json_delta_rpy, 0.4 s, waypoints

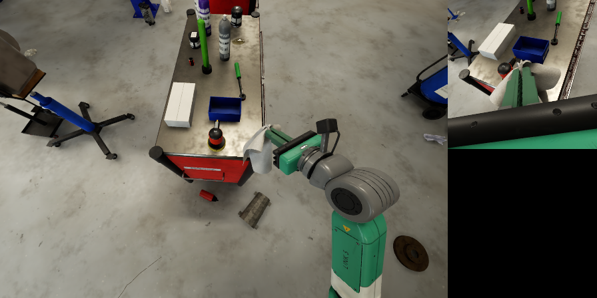R 454 -117 1279, 73 47 -50, 54 -84 -1, 3. Base. Camera 256 4 1651, 36 2 -93, 7 -100 0

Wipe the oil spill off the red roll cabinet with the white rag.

{"arm": {"position": {"x": 0.0, "y": -0.1, "z": -0.1}, "grip": 0.00}, "base": {"forward": 12.2, "left": -1.2, "turn_left": 0.0}}
